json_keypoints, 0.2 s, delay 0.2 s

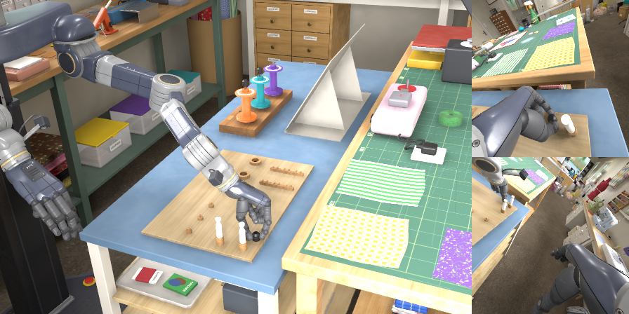R 457 -259 172, 0 0 -100, 100 0 0, 96, tips 15 -12 123, 21 106 124, 4 106 125, -13 107 122, -28 104 102. L 744 61 25, 17 -22 -96, -80 -60 0, 5, tips 15 -32 124, 16 -60 125, 6 -44 70, -10 -40 62, -21 -39 56. Base. Camera 1282 -827 808, -48 73 -48, 85 53 -5
{"right": {"points": [457.4, -258.8, 292.4, 399.2, -258.6, 172.6, 515.2, -258.6, 172.3], "thumb": [15.0, -11.9, 123.1], "index": [21.1, 105.6, 124.2], "middle": [4.0, 106.2, 125.3], "ring": [-12.5, 106.7, 121.6], "little": [-28.2, 104.4, 102.2]}, "left": {"points": [724.3, 87.4, 140.3, 734.2, 53.1, 25.0, 754.2, 68.2, 25.0], "thumb": [15.2, -31.7, 124.3], "index": [15.6, -59.7, 125.3], "middle": [6.4, -43.8, 70.3], "ring": [-9.6, -40.3, 62.2], "little": [-21.1, -39.1, 56.2]}, "base": [0.0, 0.0, 0.000]}

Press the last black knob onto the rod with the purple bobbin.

{"right": {"points": [457.4, -258.8, 292.4, 399.2, -258.7, 172.5, 515.2, -258.8, 172.3]}, "left": {"points": [724.4, 87.4, 169.7, 736.3, 54.7, 54.5, 752.3, 66.7, 54.4], "thumb": [17.1, -47.5, 119.2], "index": [17.8, -46.2, 120.4], "middle": [6.5, -43.9, 65.4], "ring": [-9.5, -40.3, 57.6], "little": [-20.6, -40.0, 52.7]}}
